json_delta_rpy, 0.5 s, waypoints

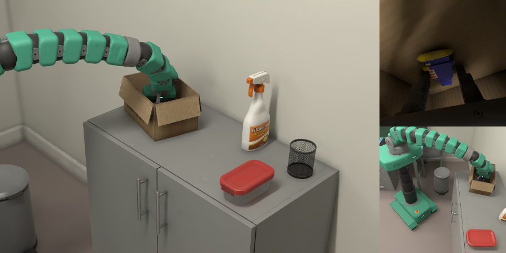R 671 412 21, -10 46 -88, -98 -21 0, 42. Camera 805 -1590 1108, -1 87 -50, 100 2 2

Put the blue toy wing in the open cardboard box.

{"arm": {"position": {"x": 0.1, "y": -0.1, "z": 70.0}, "rotation": {"roll": 0.0, "pitch": 0.4, "yaw": -0.1}}}
